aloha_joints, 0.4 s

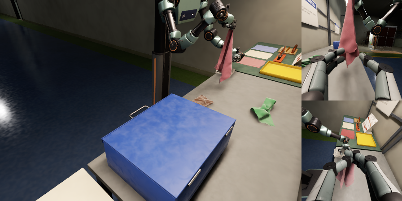R joints 28 13 114 80 -103 37, 489 -81 1255, 10 88 -47, 97 0 22, 0, tips 0 2 143, 12 -9 141, -12 3 148. L joints 19 10 47 107 -101 -22, 480 103 999, 0 -98 17, -100 0 0, 35, tips 0 27 146, 12 -25 147, -12 -25 147. Torso joints 849. Base. Camera 888 -1325 1458, -55 64 -54, 76 65 0
[0.336, 0.173, 0.822, 1.860, -1.759, -0.383, 0.27, 0.000, 0.027, 0.146, 0.012, -0.025, 0.147, -0.012, -0.025, 0.147, 0.490, 0.227, 1.994, 1.388, -1.791, 0.648, 0.00, 0.000, 0.002, 0.143, 0.012, -0.009, 0.141, -0.012, 0.003, 0.148, 0.849, 0.000, 0.000, 0.000]

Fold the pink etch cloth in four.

[0.337, 0.173, 0.822, 1.860, -1.759, -0.383, 0.28, 0.000, 0.027, 0.146, 0.012, -0.025, 0.147, -0.012, -0.025, 0.147, 0.490, 0.230, 1.990, 1.391, -1.789, 0.952, 0.00, 0.000, 0.024, 0.126, 0.012, -0.020, 0.133, -0.012, -0.024, 0.131, 0.849, 0.000, 0.000, 0.000]
